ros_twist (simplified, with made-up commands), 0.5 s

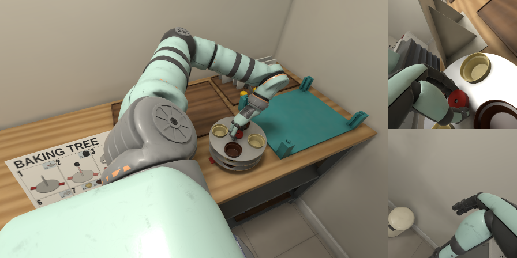R 402 -541 383, 0 0 -100, 100 0 0, 81, tips 13 -10 103, 18 89 104, 3 90 105. L 323 393 122, 0 0 -100, 95 30 0, 30, tips 14 -18 104, 18 -60 105, 3 -61 105. Base. Head 67 48. Camera 36 72 613, 24 61 -75, 92 -39 -3

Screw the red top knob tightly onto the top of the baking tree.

right_twist: {linear: {x: 0.000, y: -0.001, z: 0.000}, angular: {x: 0.00, y: 0.00, z: 0.00}}
right_gripper: {position: 0.081}
right_thumb: {thumb_x: 0.000, thumb_y: 0.000, thumb_z: 0.000}
right_index: {index_x: 0.000, index_y: 0.000, index_z: 0.000}
right_middle: {middle_x: 0.000, middle_y: 0.000, middle_z: 0.000}
left_twist: {linear: {x: 0.003, y: -0.001, z: 0.000}, angular: {x: -0.01, y: 0.01, z: -2.05}}
left_gripper: {position: 0.017}
left_thumb: {thumb_x: -0.003, thumb_y: 0.010, thumb_z: 0.002}
left_index: {index_x: -0.001, index_y: -0.007, index_z: 0.002}
left_middle: {middle_x: -0.001, middle_y: -0.008, middle_z: 0.000}
cmd_vel: {linear: {x: 0.000, y: 0.000}, angular: {z: 0.000}}
head: {pan: 0.00, tilt: 0.00}
